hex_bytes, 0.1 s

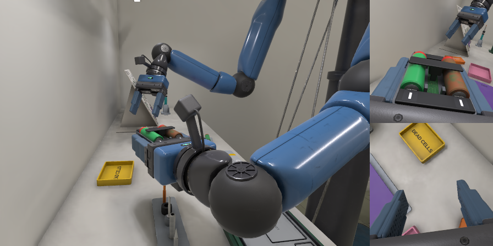R -125 134 698, -20 82 -54, -94 0 35, 70. L -52 133 400, -53 0 85, 85 0 53, 63. Base. Camera 277, 1 24 97, 100 -3 0

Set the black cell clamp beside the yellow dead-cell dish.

905775831877850760409800800800800800800726800800800
